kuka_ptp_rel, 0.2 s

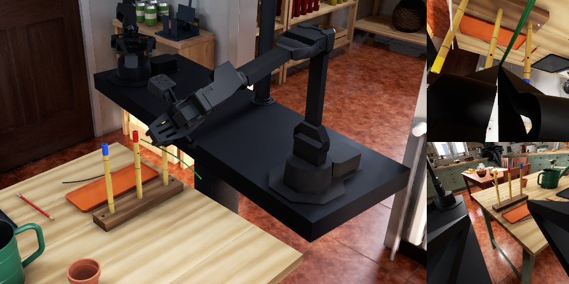R joints 59 -33 156 163 27 7, 211 -166 1055, 39 91 -12, 92 -38 12, 66. L joints -1 2 102 45 72 -93, 451 338 1038, 15 -67 -73, 98 20 1, 1. Camera 984 1228 1627, -54 -68 -50, -79 61 1

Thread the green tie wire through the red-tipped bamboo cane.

L: PTP_REL {A1 -0.13, A2 2.62, A3 1.90, A4 1.25, A5 -0.79, A6 -5.43}
L: GRIP(0.2)
